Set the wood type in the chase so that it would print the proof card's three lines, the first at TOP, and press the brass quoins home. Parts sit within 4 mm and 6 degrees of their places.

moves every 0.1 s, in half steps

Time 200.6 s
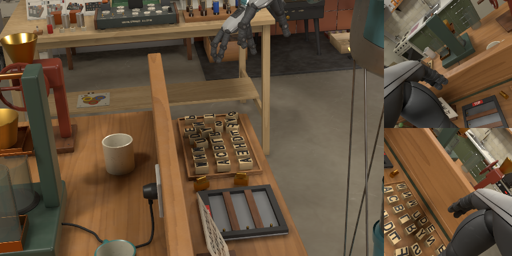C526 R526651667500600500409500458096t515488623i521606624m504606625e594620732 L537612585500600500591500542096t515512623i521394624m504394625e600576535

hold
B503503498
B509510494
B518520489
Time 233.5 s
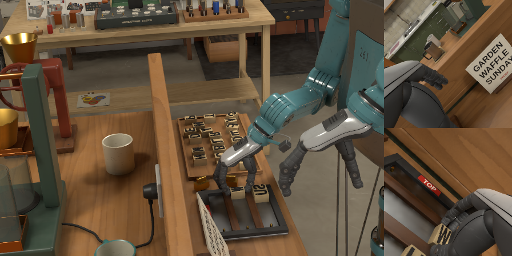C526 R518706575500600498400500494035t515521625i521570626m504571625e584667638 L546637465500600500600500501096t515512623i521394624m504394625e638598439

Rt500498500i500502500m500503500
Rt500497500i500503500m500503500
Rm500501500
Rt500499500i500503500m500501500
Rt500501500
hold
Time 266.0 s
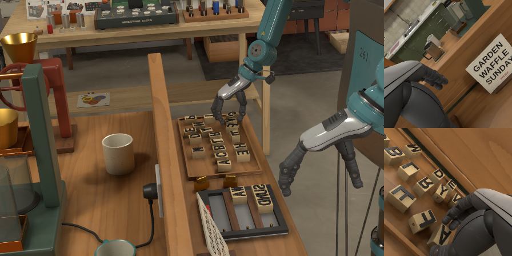C526 R522706676500600500401500485041t515519625i521575626m503575626e576596702 L546637465500600500600500501096t515512623i521394624m504394625e638598439

hold
hold
Rt500506500i500494500m501494500
hold
Rt500506500i500493500m500494500
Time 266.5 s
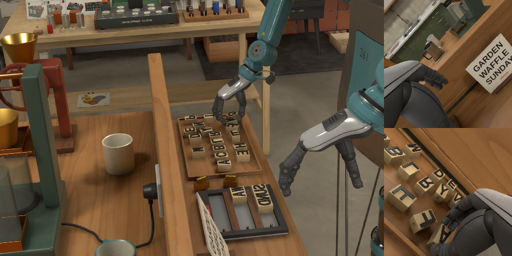C526 R522706676500600500401500485033t516522625i521571626m504571626e576596702 L546637465500600500600500501096t515512623i521394624m504394625e638598439

Rt500503499i500497499m500498499
Rt500510497i500494498m500497498
Rt501516496i500491498m500495498
Rt501518495i500490497
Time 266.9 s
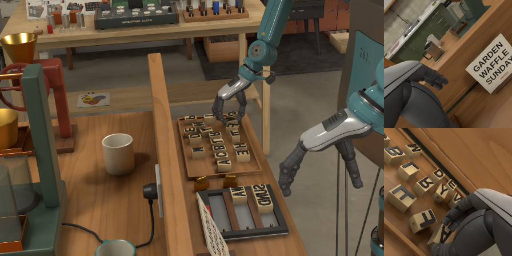C526 R522706676500600500401500485031t515524624i521570625m504570625e576596702 L546637465500600500600500501096t515512623i521394624m504394625e638598439

Rt501517496m500494498
R499498499t501516496i500489497
R499494499
R499480501
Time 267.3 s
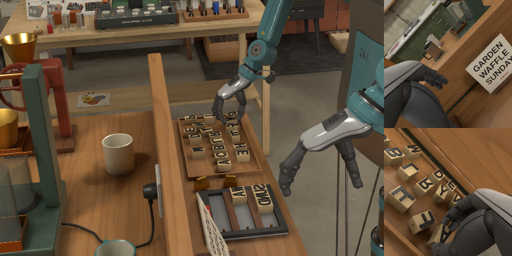C526 R522705676500600500401500485031t515524624i521570625m504570625e576596702 L546637465500600500600500501096t515512623i521394624m504394625e638598439

R500462500
R502458490
R503468475
R504482455
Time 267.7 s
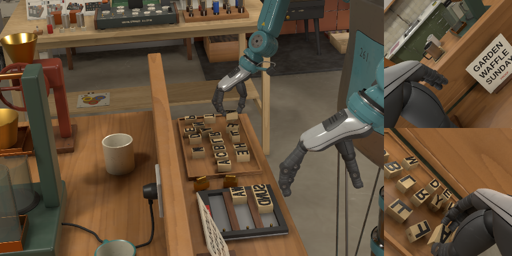C526 R522698672500600500401500485031t515524624i521570625m504570625e575588702 L546637465500600500600500501096t515512623i521394624m504394625e638598439

R506494434
R511500415
R512500406
R511500401500494500500
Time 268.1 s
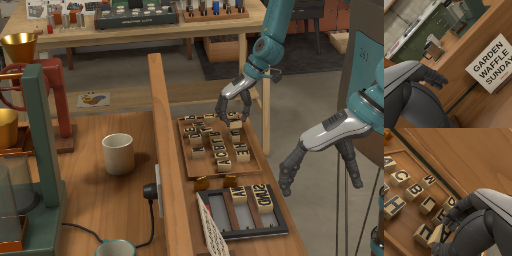C526 R524697656500600500401500485031t515524624i521570625m504570625e575596702 L546637465500600500600500501096t515512623i521394624m504394625e638598439

R510500400500480500500
R510500400500462500500
R510500400500446500500
R512500400500434497500
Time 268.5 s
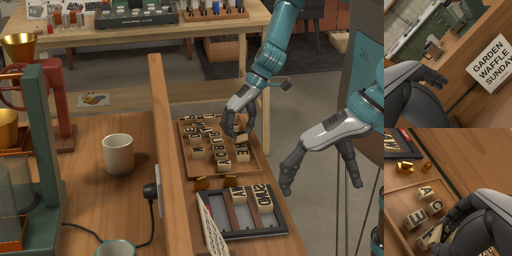C526 R526697632501600501410501455031t515524624i521570625m504570625e576611700 L546637465500600500600500501096t515512623i521394624m504394625e638598439

R511500401500426497500
R510500400500422500500
R510500400500420500500
R510500400501420499500e439542450
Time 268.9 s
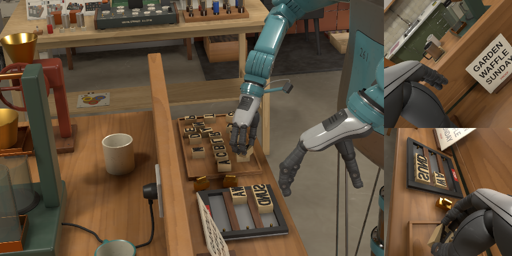C526 R529698611501600502449502414031t515524624i521570625m504570625e570622694 L546637465500600500600500501096t515512623i521394624m504394625e638598439

R510500400501420499500
R511500398501420499500
R512500400501420499500
R512500400500420500500
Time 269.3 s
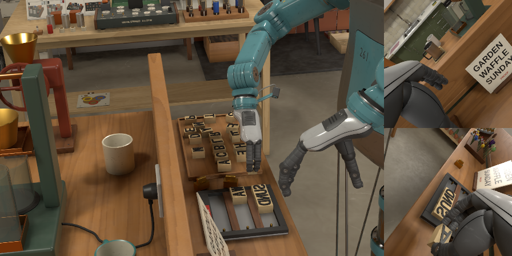C526 R531698590500600504505504400031t515524624i521570625m504570625e555631678 L546637465500600500600500501096t515512623i521394624m504394625e638598439

R512500400500420500500
R512500400500420500500
R512498400501420501500
R511498404501420501500
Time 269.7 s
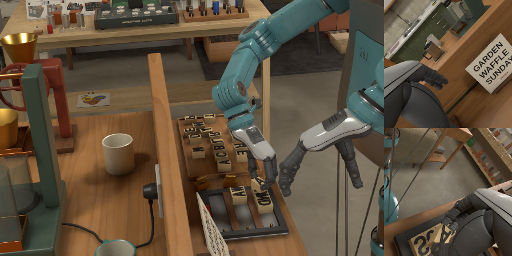C526 R533698568498600504560505420031t515524624i521570625m504570625e542637653 L546637465500600500600500501096t515512623i521394624m504394625e638598439

R511500410501422501500
R509500422501422501500
R506500442500420503500
R504500466500424503500
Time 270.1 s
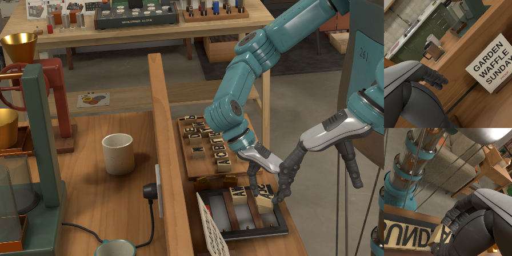C526 R535698553495600502594505467031t515524624i521570625m504570625e537635624 L546637465500600500600500501096t515512623i521394624m504394625e638598439

R503500486500428503500
R500502497500440503500
R500510500500456503500t502516496
R499512501500472500500
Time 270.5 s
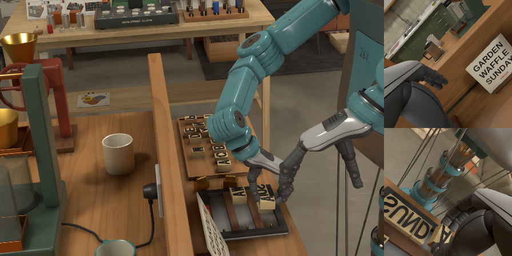C526 R535699552493600499600507506031t516524624i521570625m504570625e537632611 L546637465500600500600500501096t515512623i521394624m504394625e638598439

hold
hold
R500500500501500501500
hold
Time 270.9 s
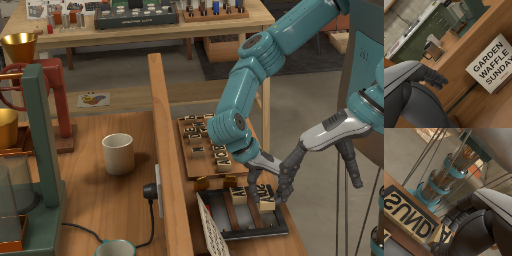C526 R535699553493600500599507509031t516524624i521570625m504570625e538632610 L546637465500600500600500501096t515512623i521394624m504394625e638598439

hold
R503508500500500506500
R506516500500498511500
R504520502500498508500
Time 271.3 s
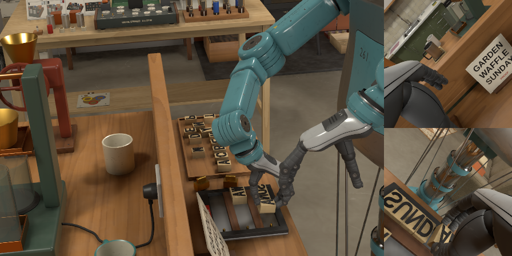C526 R535702553488599500599511510031t516524624i521570625m504570625e538633610 L546637465500600500600500501096t515512623i521394624m504394625e638598439

R501518501
R503512500
R506506500
R500504500502500490500
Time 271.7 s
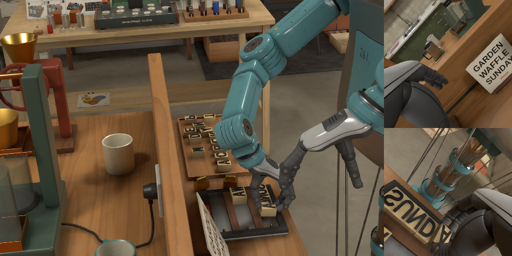C526 R536704553489599500599511510031t516524624i521569625m504570625e539634610 L546637465500600500600500501096t515512623i521394624m504394625e638598439

R493506501502500479500
R493510504502500482500
R494514506500500492500
hold
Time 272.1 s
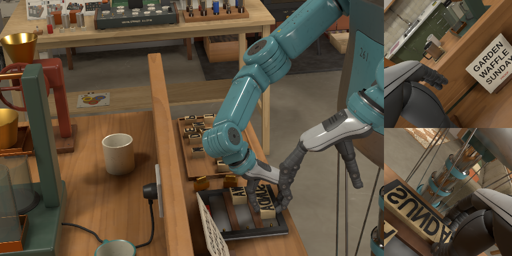C526 R535706553500600500599500510031t516524624i521569625m504570625e541634605 L546637465500600500600500501096t515512623i521394624m504394625e638598439

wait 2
Rt501512497i499492498m501496499
Rt500504500i500497500m500499500
Rt500499500i500501500m500501500
Rt500499500i500501500
Rt500498500i500502500m500502500
Rt500498500i500502500m500502500
Ri500502500m500502500
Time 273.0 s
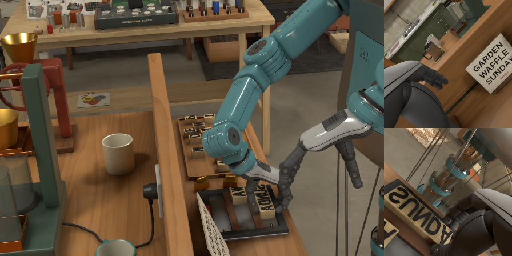C526 R535706554499600501599501510038t516520624i521573625m504573625e541634605 L546637465500600500600500501096t515512623i521394624m504394625e638598439

hold
Rt500499500m500501500
hold
R500494500
R500480500i500501500
R500466500500502497500e484484515
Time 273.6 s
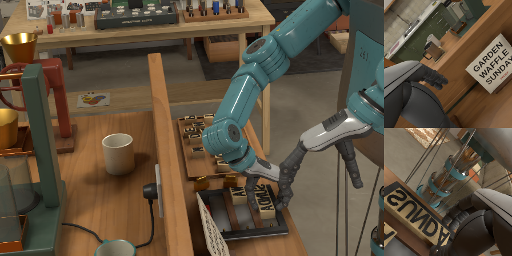C526 R535703554499600501599501510039t516520624i521574625m504574625e540634606 L546637465500600500600500501096t515512623i521394624m504394625e638598439

R501470504502512493500
R501480510500524486500
R499482520499540479500
R502478531496554473500
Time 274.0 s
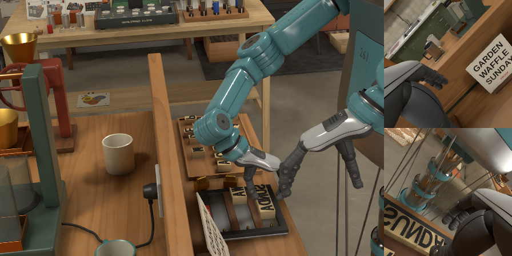C526 R535698556511599499599489488040t516520624i521575625m504574625e537633613 L546637465500600500600500501096t515512623i521394624m504394625e638598439

R504484548492564472500
R507490565489570471500
R511494578488574476500e537530666
R512496585486576480500e555518674
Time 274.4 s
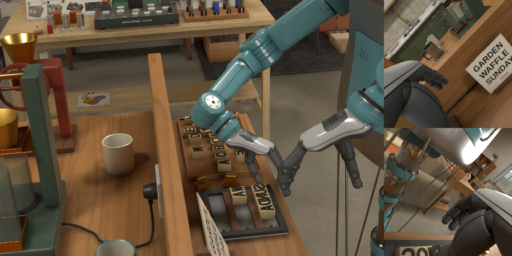C526 R538696570524595482576470443040t516520624i521575625m504574625e541640642 L546637465500600500600500501096t515512623i521394624m504394625e638598439

R512498594485576484500
R512498599486574488500
R513498601489570494500
R512500599492564497500
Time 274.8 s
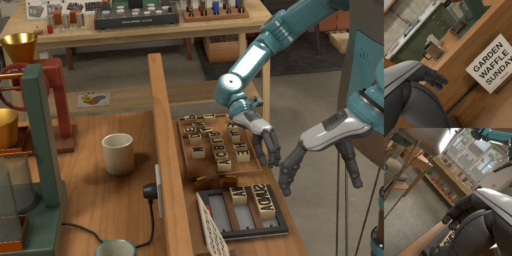C526 R540695587518592464539460417040t516520624i521575625m504574625e559638676 L546637465500600500600500501096t515512623i521394624m504394625e638598439

R507500598494560500500
R506500596497558500500
R503502593500554500500e559422568
R501502591503548500500
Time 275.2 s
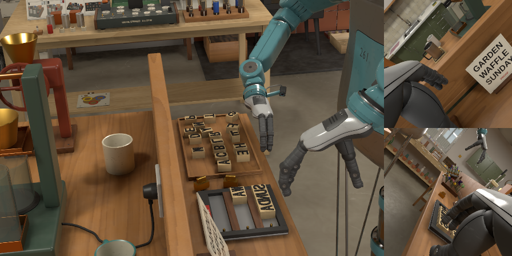C526 R540695610499591458497458409040t516520624i521575625m504574625e575623695 L546637465500600500600500501096t515512623i521394624m504394625e638598439

R498502574504536502500
R497502552504526499500
R496502542504520499500
R498502541503518500500
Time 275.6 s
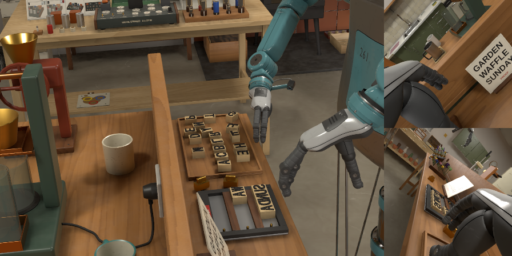C526 R539695622491592462479461410040t516520624i521575625m504574625e581613701 L546637465500600500600500501096t515512623i521394624m504394625e638598439

R497502547504520499500
R494502555506524497500
R494502561509524497500
R491502572510524496500e551488510
